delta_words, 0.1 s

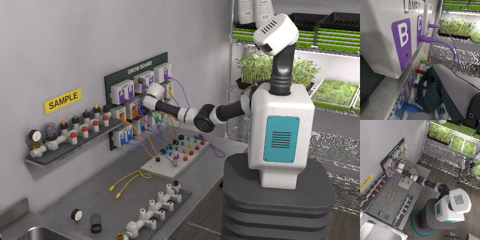R -159 759 1849, -45 84 28, 53 0 85, 0, tips 16 35 107, 18 56 108, 7 45 63, -10 43 56, -23 42 51. Base. Camera 975, 0 40 92, 100 0 0

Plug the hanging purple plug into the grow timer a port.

R left 3 up 4 tipaway 1 cw 4 tipleft 1t506525483i506477482m500500500r500500500l500500500 B500500500
